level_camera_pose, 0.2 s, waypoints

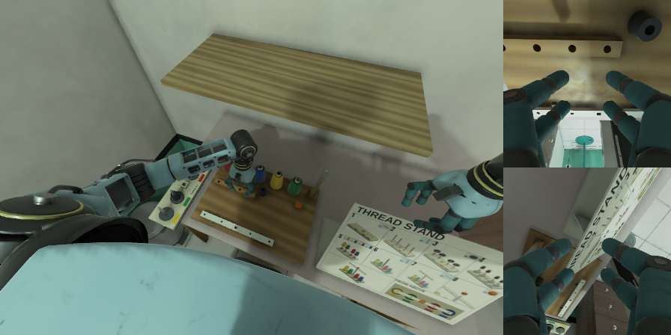R 380 396 131, 0 100 -1, 11 -1 -99, 29, tips 19 -23 131, 19 23 131, -19 23 131, -19 -23 131. L -39 628 299, -7 98 -16, 93 0 -37, 36, tips 19 26 131, 19 -26 131, -19 -26 131, -19 26 131. Base. Head 18 58. Camera 730, 0 85 53, 100 0 0
R595599283500600499511499401029t500500500i500500500m500500500r500500500 L490657325493598484593500463036t500500500i500500500m500500500r500500500 B500500500 E500500

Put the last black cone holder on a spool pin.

R595599283500600499511499401030 L507660326491598482589500455036i500501500r500499500 E499500
